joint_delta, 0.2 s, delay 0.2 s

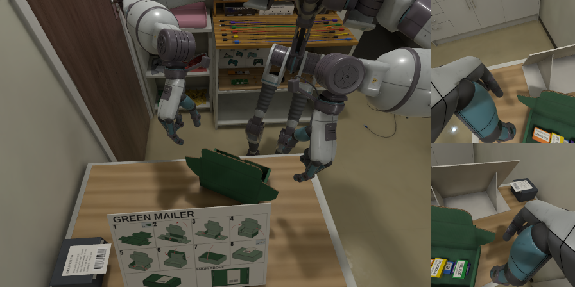R joints 90 62 -67 121 61 -74 80, 666 -206 228, -8 35 -93, 95 -24 -17, 38, tips 21 18 153, 22 98 155, 9 55 93. L joints 107 48 -83 121 61 -92 117, 670 122 257, -1 -33 -94, -75 -62 23, 38, tips 21 -18 153, 21 -98 155, 9 -55 93. Torso joints 480. Base. Camera 1091 73 818, -56 -24 -79, -40 91 1

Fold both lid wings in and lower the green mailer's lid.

R515429494475464388697501t500500500i500501500m500500500 L472430505414496498599499t500500500i500500500m500500500 B500500500
